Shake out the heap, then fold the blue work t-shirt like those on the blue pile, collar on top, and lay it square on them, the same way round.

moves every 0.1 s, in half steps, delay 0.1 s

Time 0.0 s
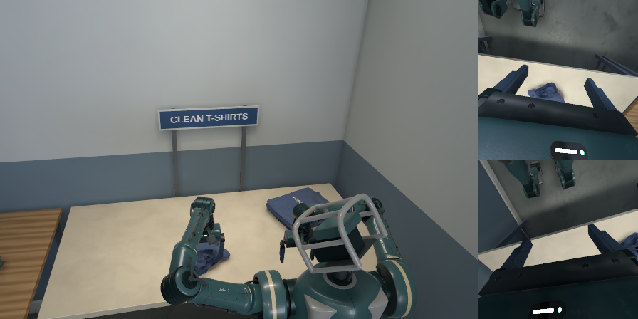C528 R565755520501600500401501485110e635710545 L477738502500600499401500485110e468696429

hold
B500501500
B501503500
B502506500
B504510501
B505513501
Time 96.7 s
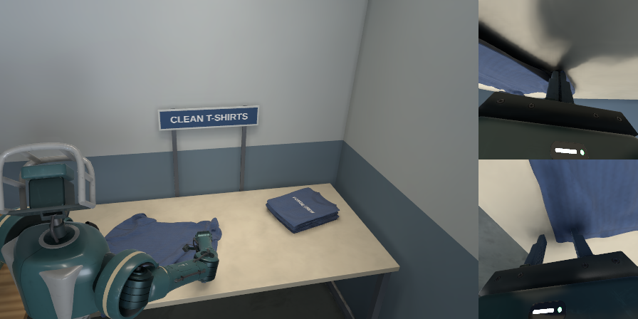C528 R472813552501600500506500600049e479730483 L340813605551576540438500578002e284732525

R500508498
hold
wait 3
R500504500
R500508500
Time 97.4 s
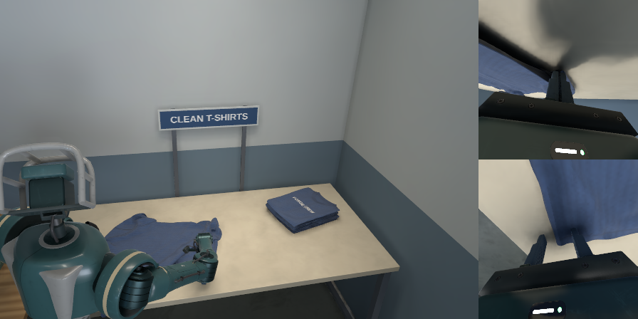C528 R472815551500600500506500600049e478731482 L340813605551576540438500578002e284732525

R498508500
R500508500
hold
R500508498500500500495
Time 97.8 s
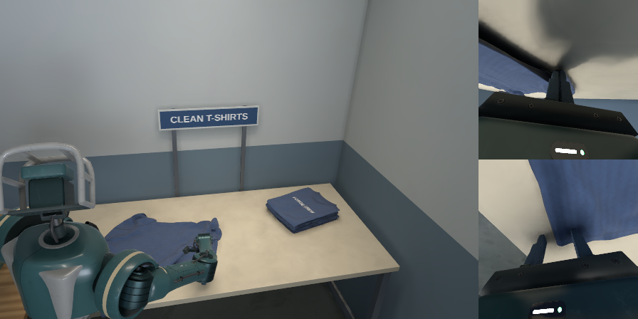C528 R472815552501600500506500600048e478731483 L340813605551576540438500578002e284732525

hold
hold
hold
R500508498496500502492
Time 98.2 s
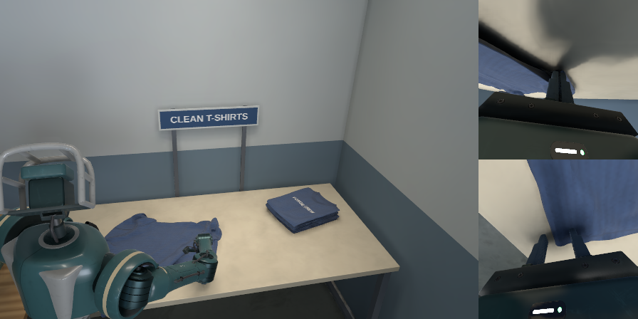C528 R472816552501600501506499600043e478731482 L340813605551576540438500578002e284732525

hold
R498508496498500500500
hold
R500506496498500500493
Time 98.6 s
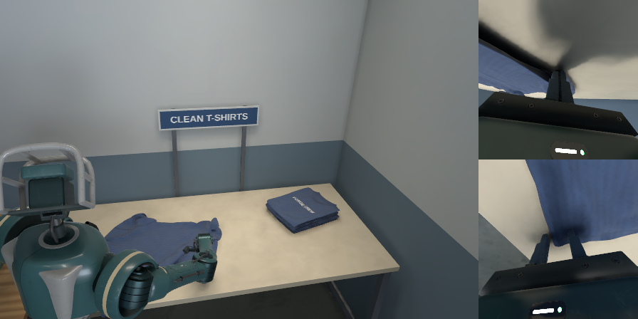C528 R472815552500600501506499600036e478731483 L340813605551576540438500578002e284732525

hold
R500508496
hold
R500508496498500500491
hold
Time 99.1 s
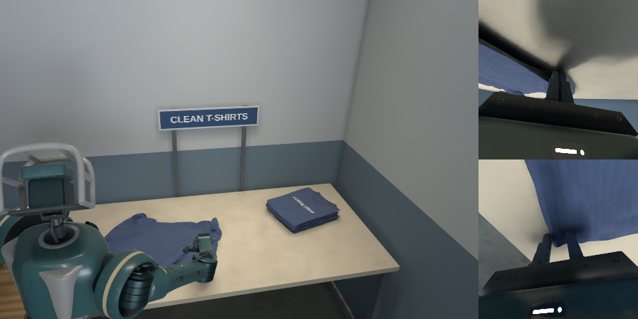C528 R472815552500600501506499600029e478731483 L340813605551576540438500578002e284732525

hold
hold
R500508496498500500493
hold
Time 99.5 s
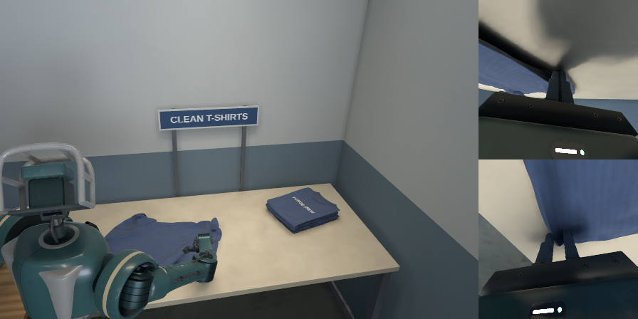C528 R472815552501600501506499600016e478731483 L340813605551576540438500578002e284732525

hold
hold
R500508496498500502495
hold
hold
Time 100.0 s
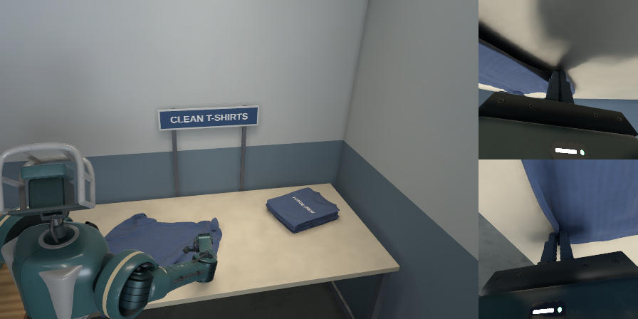C528 R472815552500600501506499600008e478731483 L340813605551576540438500578002e284732525

hold
R500508496498500500495
hold
hold
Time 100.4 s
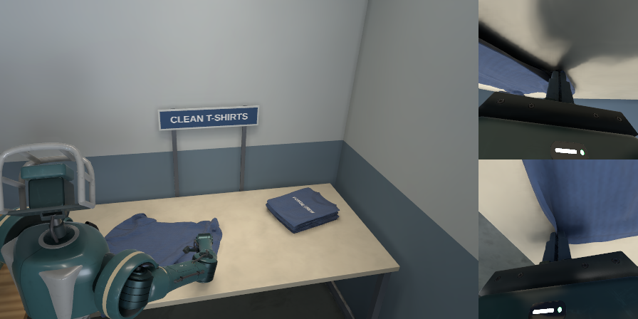C528 R472815552500600501506499600003e478731483 L340813605551576540438500578002e284732525

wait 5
R506496498502500498500
R512490495502498496500
R520480496506496494500
R526472496509496493500
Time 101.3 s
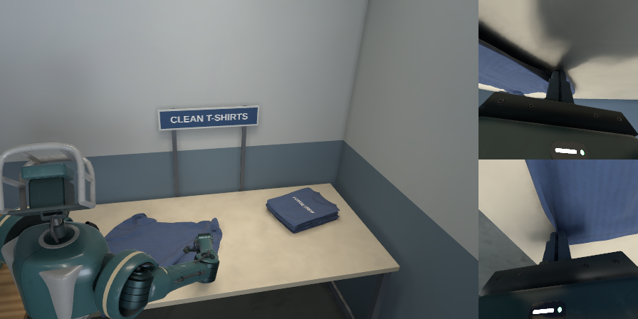C528 R473814551501600502505498600003e480730481 L340813605551576540438500578002e284732525

R536478497513494493500
R544490499515494491500
R548498498515494491500
R550500498515494491500
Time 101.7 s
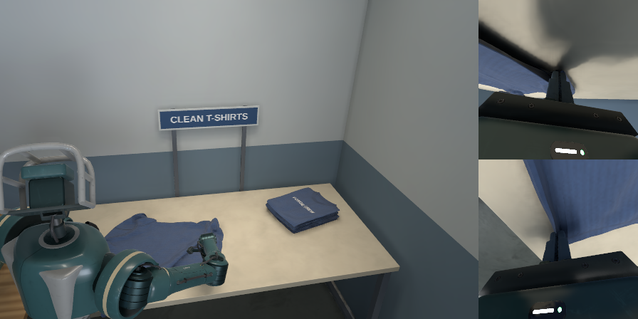C528 R481810551507599511501489599003e488728476 L340813605551576540438500578002e284732525

R556502498515494489500
R558500500515494489500
R554500502513496491500
R548500502511496493500
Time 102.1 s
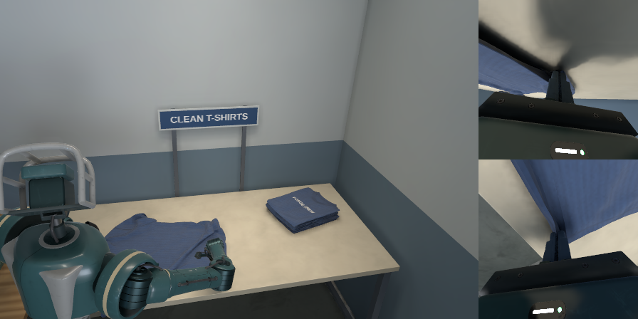C528 R492810550514597522495478598003e494727470 L340813605551576540438500578002e284732525

R540500501508496495500
R528500500506498496500
R514500501504498496500
hold
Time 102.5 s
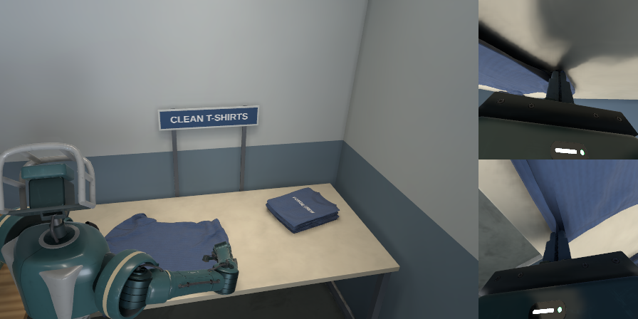C528 R501810551517594529492472596003e496727467 L340813605551576540438500578002e284732525

R500500500500500500500
hold
hold
hold
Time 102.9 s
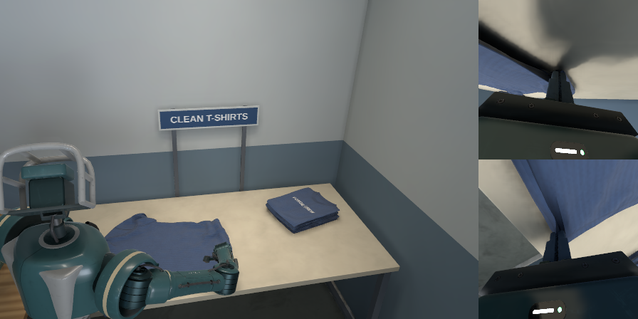C528 R502810550517594529491472596003e496727466 L340813605551576540438500578002e284732525

hold
L500500498500500500510
L498498498500500500521
L498496500
L498494500500500500517
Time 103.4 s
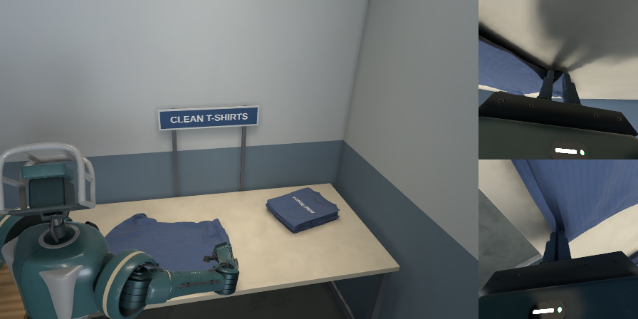C528 R502810551517594529491472596003e496727466 L339813605551576540438500578022e284732525

L498496498
L498498498
hold
L500498500
hold
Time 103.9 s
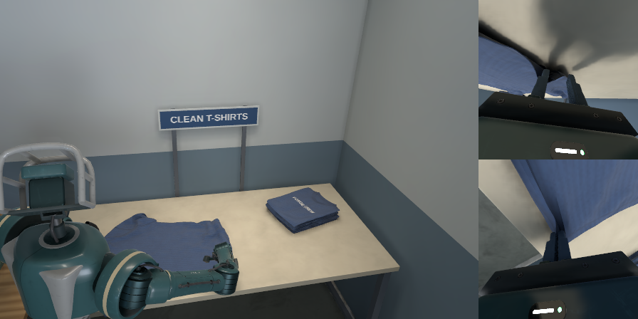C528 R502810551517594529491472596003e496727466 L339812605551576540438500578035e283731524

hold
L490488495498500502503
L481474490498498504511
L473460482498496506500
L472452472493496508504
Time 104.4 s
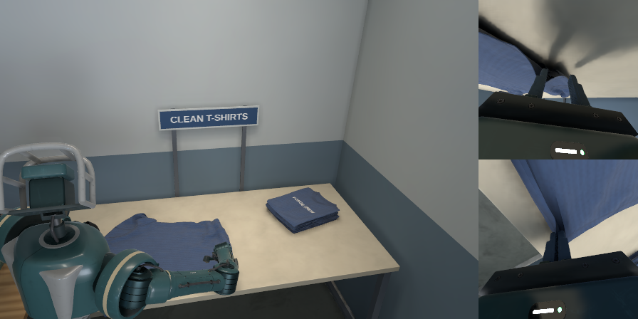C528 R501810551517594529491472596003e496727466 L337809604549578540437500578045e281728524

L481450462491494509500
L496452454487492511500
L509456438485492515500
L516458427485492515500
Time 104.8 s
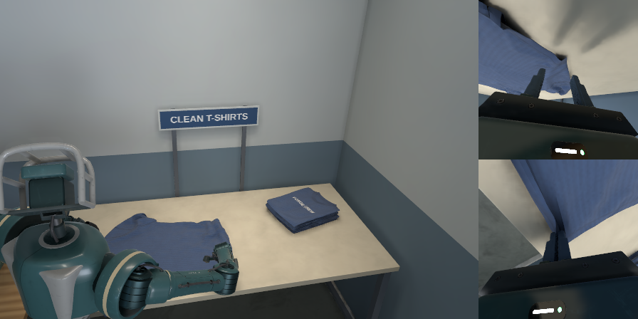C528 R501810551517594529491472596003e496727466 L333799596542583537434500575049e273715522

L522464417483490515500
L527470410483490515500
L531478410483490515500
L531486410483490515500
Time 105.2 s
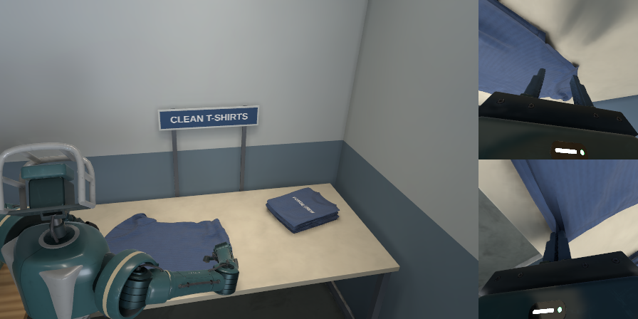C528 R502810551517594529491472596003e496727466 L337790578529591529429500570049e269707519

L531494414483488515500
L532502418481488513500
L538504421481486513500
L540504421481486513500
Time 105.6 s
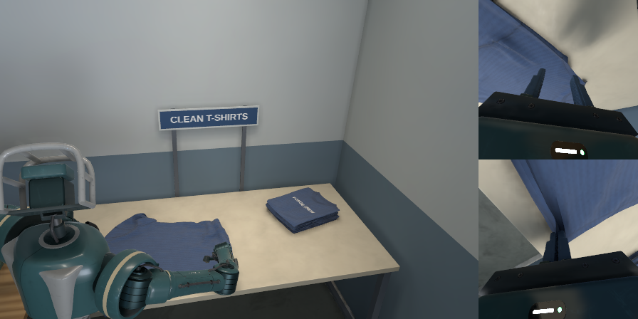C528 R501810551517594529491472596003e496727466 L343788559516597520423500563049e270708520

L542506419481486511500
L544508421483488511500
L544508429485488511500
L539508439485490509500
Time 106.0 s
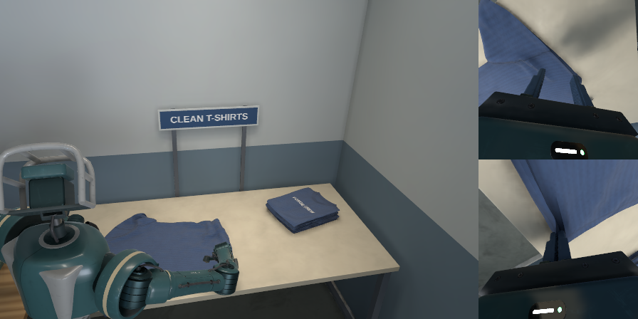C528 R501810551517594529491472596003e496727466 L352789542506599508416501555049e276720524

L530508454489492507500
L521506467492496505500e527524512
L511502483496498502500
hold
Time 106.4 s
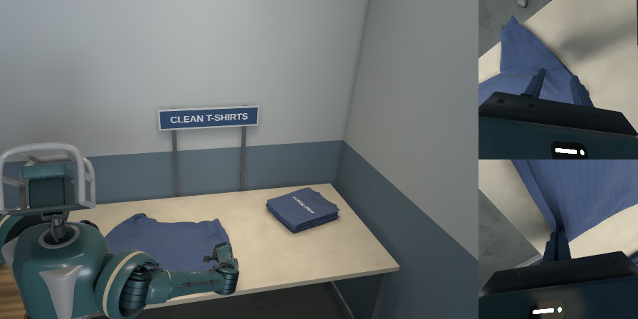C528 R502810551517594529491472596003e496727466 L359791532500600501413500550049e284729527

hold
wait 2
R500500498 B500499501
R500500496500502500500 B501498503
R503502492 B501497504
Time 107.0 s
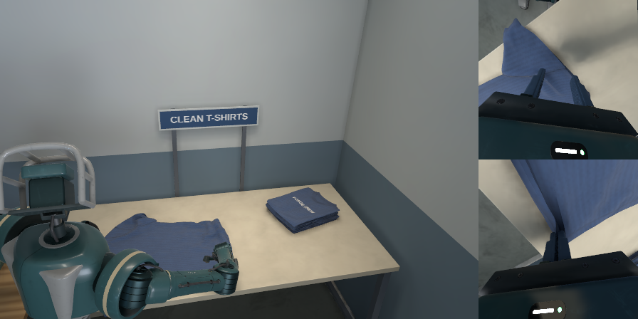C528 R501810551517594529491472596003e496727466 L359791531500600500413500549049e284729527

R503502492500502500500 B501497505
R501500490 B502496506
R501498486500504500500 B503495508
R501500484500504500500 B503494509
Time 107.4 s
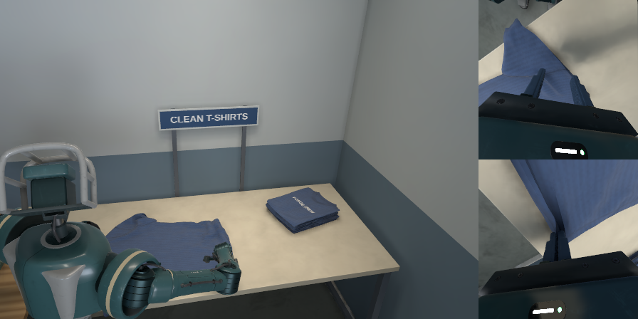C528 R502810551517594529491472596003e498727467 L360790531500600500412500548049e285729525

R501502484500504500500 B503493510
R501502482500504500500 B503492511
R502500480500506500500 B503492513
R500500478500506500500 B504491514
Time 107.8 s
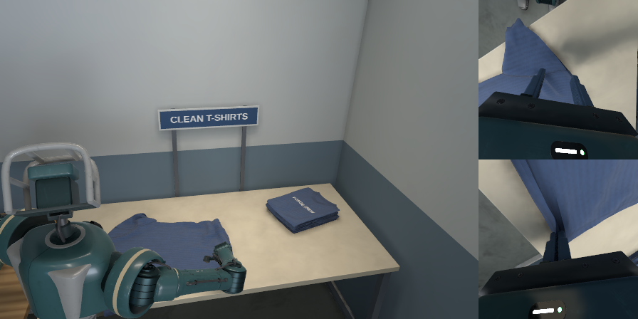C528 R502810551517594529492472596003e503726467 L360791530500600500411500545049e285729522

R500500476500506500500 B504490515
R502500474500506500500 B504490515
R502500472500506500500 B505489516
R500500472500506500500 B505488517
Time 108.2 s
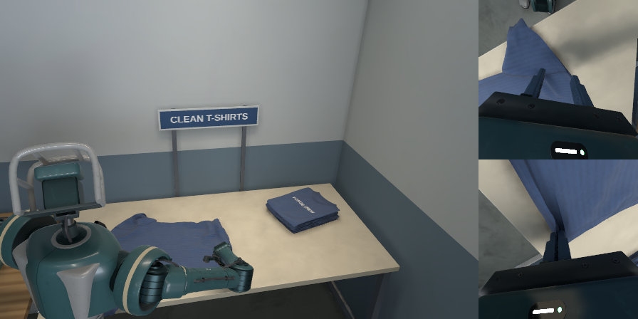C528 R502810550517594529492472596003e509726468 L361791529500600500409500541049e286729518

R502502470500508500500 B505488519
R502502468500508500500 B506487520
R500500468500508500500 B506487520
R500500468500508500500 B506486520
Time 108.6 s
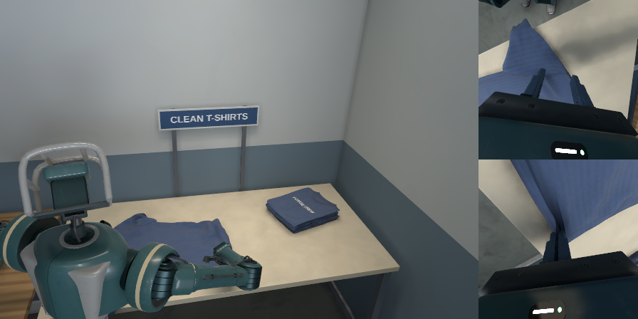C528 R501810550517594529492472596003e516726471 L362790527500600500407500536049e288729512

R501500466500508500500 B506486521
R503500464500508500500 B506485522
R501500464500510500500 B507485523
R501500464500510500500 B507485523
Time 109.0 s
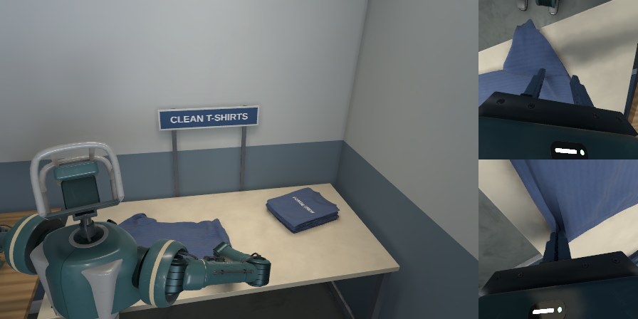C528 R501810550517594529492472596003e524725474 L363791526500600500405500530049e290729506

R501502464498510500500 B507485523
R501500462500510500500 B506485523
R501500462500510500500 B507484524
R501500462500508500500 B507484524
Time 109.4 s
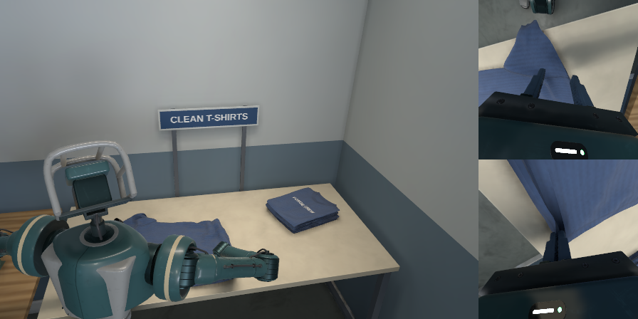C528 R501810550518594529492472596003e531725479 L364791524500600500403500523049e293729499

R503502462500508500500 B507484524
R503502460500510500500 B507485523
R501500460500510500500 B507484524
R499500464500510500500 B507484524
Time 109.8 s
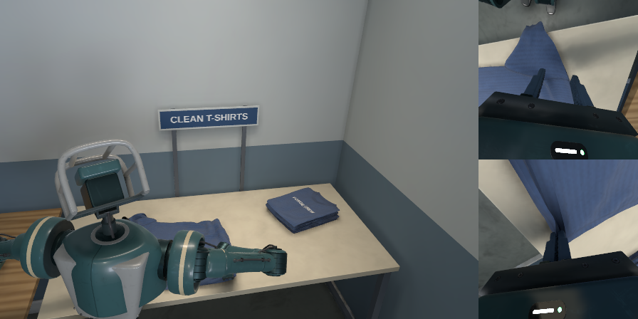C528 R501810550518594529492472596003e538724485 L366790522500600500401500516049e297729493

R501500464498510500500 B507484523
R501500462498508500500 B507485523
R501500464500508500500 B506485523
R501502464500508500500 B506486522
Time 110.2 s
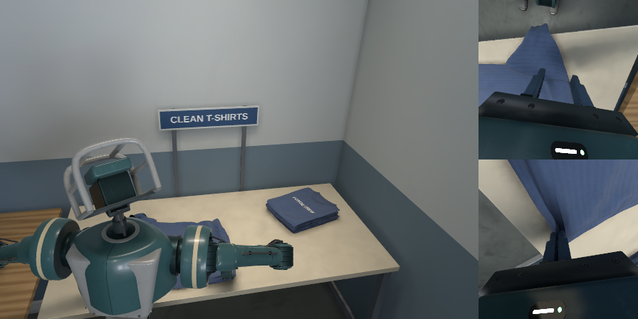C528 R501810550518594529492472596003e544724493 L367791521500600500400500509049e301729486

R501500464500510500500 B506486521
R503500466500510500500 B506486521
R500500468500508500500 B506486521
R500500468500506500500 B506487520
